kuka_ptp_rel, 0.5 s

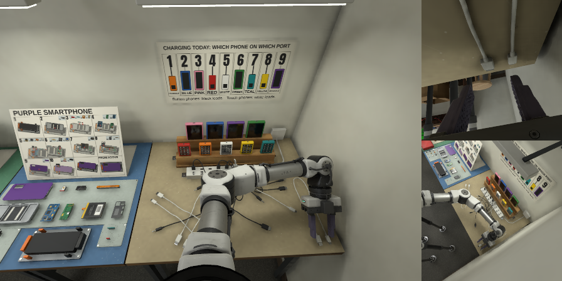R joints 1 62 88 78 -107 -95 -79, 500 -383 44, -72 0 -70, 0 -100 -1, 49. Torso joints 688. Base. Head -3 44. Camera 252 -4 724, 72 -3 -69, -5 -100 0

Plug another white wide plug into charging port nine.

PTP_REL {A1 0.29, A2 -0.35, A3 0.10, A4 -0.88, A5 0.32, A6 0.11, A7 0.70}
GRIP(26.5)
